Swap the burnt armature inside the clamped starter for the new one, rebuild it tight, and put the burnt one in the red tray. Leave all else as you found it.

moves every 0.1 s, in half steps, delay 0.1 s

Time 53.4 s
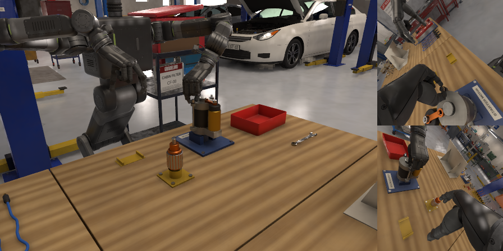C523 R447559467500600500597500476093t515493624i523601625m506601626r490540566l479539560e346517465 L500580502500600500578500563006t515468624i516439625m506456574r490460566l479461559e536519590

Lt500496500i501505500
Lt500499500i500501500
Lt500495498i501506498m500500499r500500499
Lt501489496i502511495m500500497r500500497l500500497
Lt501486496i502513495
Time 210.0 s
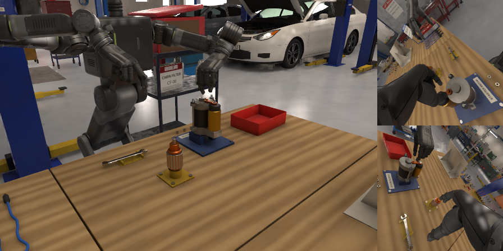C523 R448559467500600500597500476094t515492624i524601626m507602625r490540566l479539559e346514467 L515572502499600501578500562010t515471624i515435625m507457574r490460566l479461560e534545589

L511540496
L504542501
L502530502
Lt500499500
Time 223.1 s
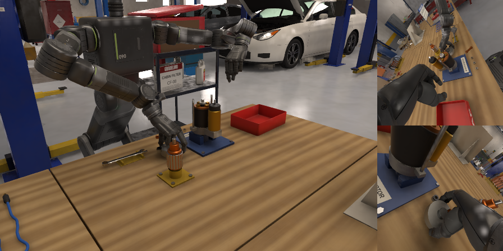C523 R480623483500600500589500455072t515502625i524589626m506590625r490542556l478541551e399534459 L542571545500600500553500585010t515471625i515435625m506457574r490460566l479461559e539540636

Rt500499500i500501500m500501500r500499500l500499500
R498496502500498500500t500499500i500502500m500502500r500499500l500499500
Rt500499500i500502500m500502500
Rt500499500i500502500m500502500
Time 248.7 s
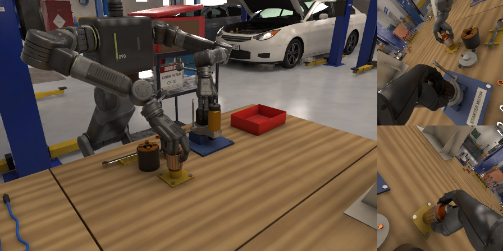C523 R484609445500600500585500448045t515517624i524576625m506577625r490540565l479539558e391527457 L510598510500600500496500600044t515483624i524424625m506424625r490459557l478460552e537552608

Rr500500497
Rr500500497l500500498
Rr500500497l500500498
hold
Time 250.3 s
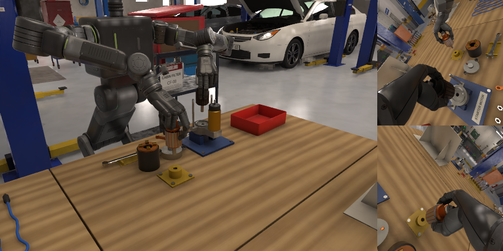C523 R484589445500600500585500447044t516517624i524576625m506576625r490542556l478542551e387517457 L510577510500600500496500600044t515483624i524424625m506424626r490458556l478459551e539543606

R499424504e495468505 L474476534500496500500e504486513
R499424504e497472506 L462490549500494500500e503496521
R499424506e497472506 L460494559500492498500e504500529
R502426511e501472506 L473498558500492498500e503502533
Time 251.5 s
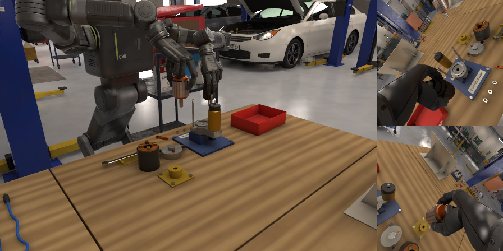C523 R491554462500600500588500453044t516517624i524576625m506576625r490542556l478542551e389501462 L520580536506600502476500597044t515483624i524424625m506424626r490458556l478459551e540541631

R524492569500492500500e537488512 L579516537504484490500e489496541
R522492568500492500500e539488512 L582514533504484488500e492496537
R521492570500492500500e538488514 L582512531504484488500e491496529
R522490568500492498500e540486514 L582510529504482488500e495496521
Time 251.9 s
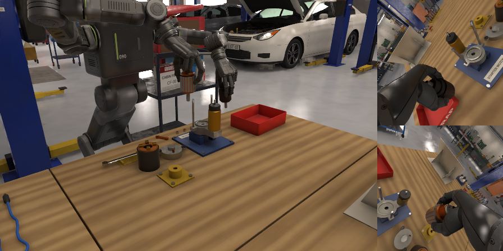C523 R497554476499600500591501459044t516517624i524576625m506576625r490542556l478542551e397498464 L538585543513599505466500594044t515483624i524424625m506424626r490458556l478459551e538541641

R522492568500492498500e542488517 L583508527504482488500e496496514
R522492566500492500500e542490519 L581508527506482489500e497498508
R522492568500492500500e545490521 L583506527506482487500e499500504
R522490566500492498500e543490521 L581504525506482487500e500502498
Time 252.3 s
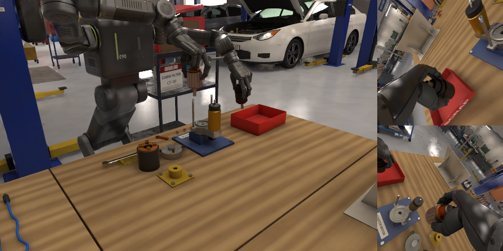C523 R502554490499600500593500464044t516517624i524576625m506576625r490542556l478542551e405496467 L557589549519598511453499588044t516483624i524424625m506424626r490458556l478459551e537540645

R520492566500492498500e543490523 L581506523506482487500e501502494
R518492564502492500500e543490525 L581506523508482487500t500472493m500514495r500499499l500499500e504502490
R517492559502492500500e541492525 L579510523508484487500e504504486
R513492547500494500500 L570514521508486487500e505506481
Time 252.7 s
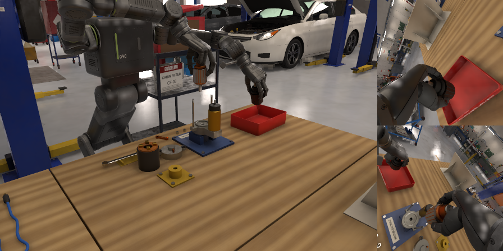C523 R508554504499600500595501470044t516517624i524576625m506576625r490542556l478542551e414493472 L575593554525595519442499582044t516483624i524424625m506424625r490458556l478458551e537541644

R509492534500496498500 L554522515510488485500
R501492518 L530536505513492484500
L507544497515494482500
L491550491515498480500
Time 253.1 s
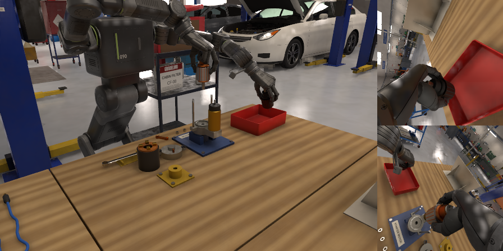C523 R510554510500600500596500472044t516517624i524576625m506576625r490542556l478542551e419493474 L587600557533590528436499577044t515483624i524424625m506424625r490457556l478458551e538543640

L485548490513500480500
L483540491513500484500
L483528491512500486500
L483518489508500489500
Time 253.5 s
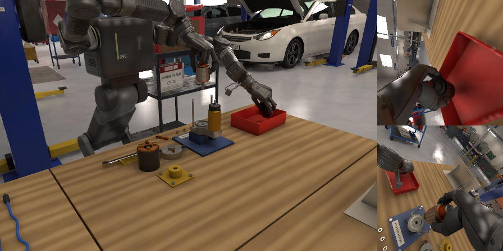C523 R510554510500600500596500472044t516517624i524576625m506576625r490542556l478542551e419493474 L585611556544582537436500576044t516483624i524424625m506424625r490457556l478458551e538550633

L482514487505500493500
L481514489
L481516489
L481516489
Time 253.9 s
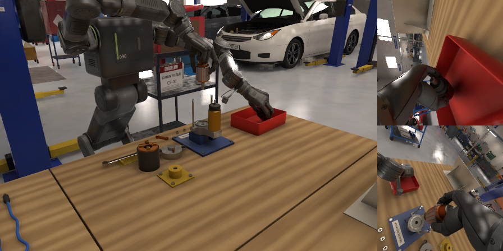C523 R510554510500600500596500472044t516517624i524576625m506576625r490542556l478542551e419493474 L582615553547579540436500577044t516483624i524424625m506425625r490457556l478458551e537553629

L482514487i497514497m500512497
L480510487
L478518486t501479496i498511498m501509498e499508482
L487514492t501493499i500504499m500504499
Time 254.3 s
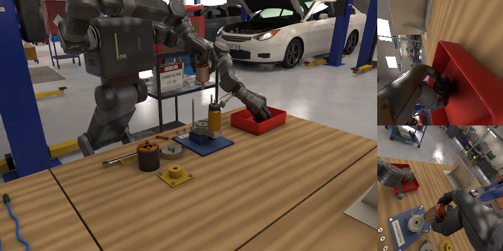C523 R510554510500600500596500472044t516517624i524576625m506576625r490542556l478542551e419493475 L579619550547579539436500577044t514484624i523424625m506424625r490457556l478458551e537556626

L496504499500498500500t500501500i501500500m499500500
Lt501501500i501499500m499499500
Lt501501500i501498500m500498500
Lt501501500i500497500m500498500
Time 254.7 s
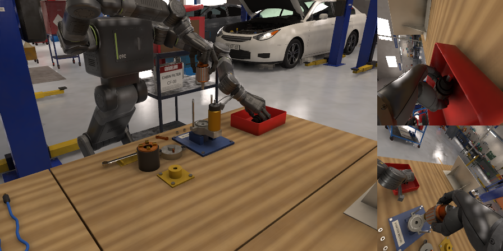C523 R510554510500600500596500472044t516517624i524576625m506576625r490542556l478542551e419493475 L578620550547579540435501576049t514487624i524423625m506423625r490457556l478458551e537556625

Lt501504500i500494500m500494500r500501501l500501501
Lt501509500i500491500m500489501r500501502l500500503
Lt501507500m500492501r500500505l500501504
R494490499 L496494499t500503500r500501504l501502506
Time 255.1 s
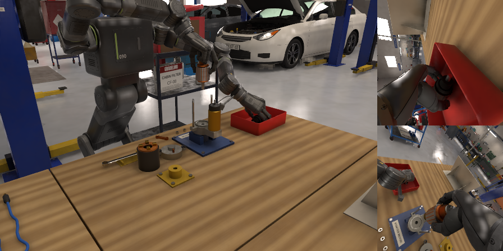C523 R510554510500600500596500472044t516517624i524576625m506576625r490542556l478542551e419493475 L578621550547579540435500576063t515493624i524415625m506415625r490458557l478458553e537556625

Lr500502507
R494492499t501528493i498486498r500501499 L496494499r500501505l501500502
Lr500501504l500500502
Lr500500502
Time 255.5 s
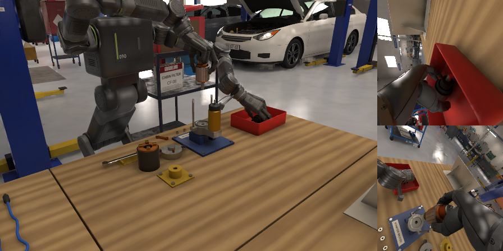C523 R510554510500600500596500472044t516517624i524576625m506576625r490542556l478542551e419493474 L578620550547579540435500576066t515494624i524413625m506413626r490460564l478460558e537556625

hold
L498484500l501501501
L496460499
L494442501500502502500
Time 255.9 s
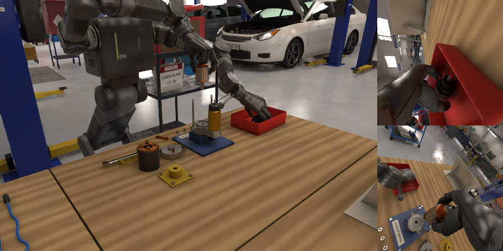C523 R510554510500600500596500472044t515517624i524576626m506576626r490543556l478542551e419493474 L578618550547579540435500576066t515494624i524413625m506413626r490460566l479461560e537556625

L488436500497508504500
R496496501 L480436501495516507500
R496508501 L470440499492528511500
R496522501 L460442498489540517500
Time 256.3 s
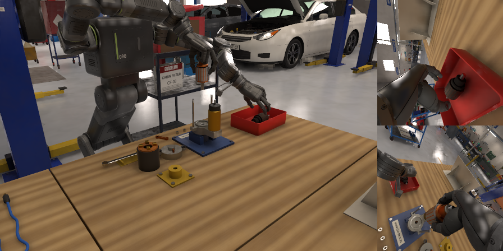C523 R510555510500600500596500472044t515517624i524576626m506576626r490543556l478542551e419493474 L575606550547582534442500581066t515494624i524413625m506413626r490460566l479461560e538551630

R498534500 L450440498488550524500e495450568
R498542500 L442436497489558531500
R496544499 L438430496491564533500
R496542499498498500500 L436428494492566535500
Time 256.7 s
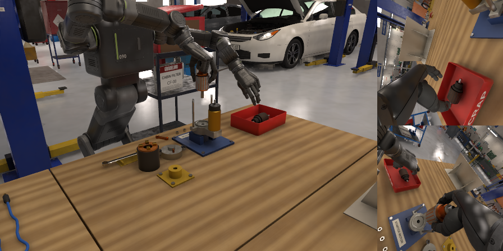C523 R510564510500600500596500472044t515517624i524576626m506577626r490543556l478542551e421497473 L565594548539591511476499597066t515494624i524413625m506413626r490460566l479461560e537541643

R496544499 L436426492496568538500
R496546499 L441430489501564535500
R496546499 L447436490505558531500
R496548499500500500500e516522503 L453446491506550527500
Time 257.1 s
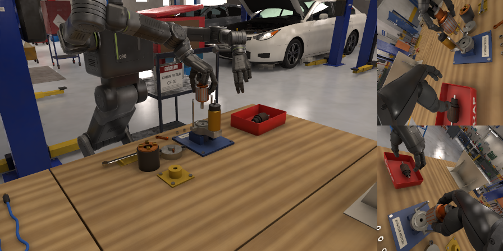C523 R510575510500600500596500473044t515517624i524576626m506577626r490543556l478542551e423502472 L552580546518598497523499597066t515494624i524413625m506413626r490460566l479461560e536535648

R498546502 L459456491507542521500
R498542502500500500500 L466466495507532517500
R496534501 L476472496506524513500
R496522499 L482482497505516509500
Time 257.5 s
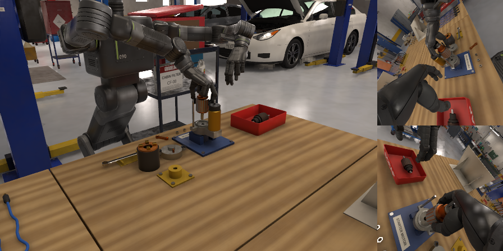C523 R510586510499600500596501473044t515517624i524576626m506577626r490543556l478542551e426508472 L544572545502600499549500587066t515494624i524413625m506413626r490460566l479461560e539534640

R496506499 L490490498
hold
hold
hold
hold
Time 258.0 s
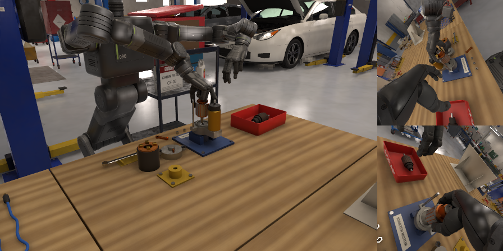C523 R510589510499600500596501473044t515517624i524576626m506577626r490543556l478542551e427511472 L543571545500600500553500585066t515494624i524413625m506413626r490460566l479461560e540534637

hold
L496500499
hold
L496498499
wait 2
R498494502500500498500
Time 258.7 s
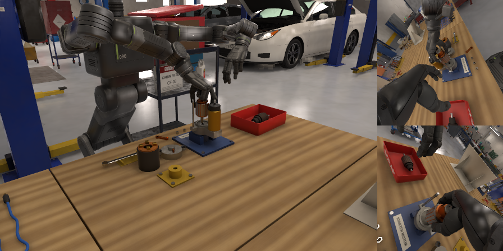C523 R510589510499600500596501473044t515517624i524576626m506577626r490543556l478542551e427511472 L543571545500600500553500585066t515494624i524413625m506413626r490460566l479461560e540534637

R497496504501500494500
R497496504
hold
R498498500
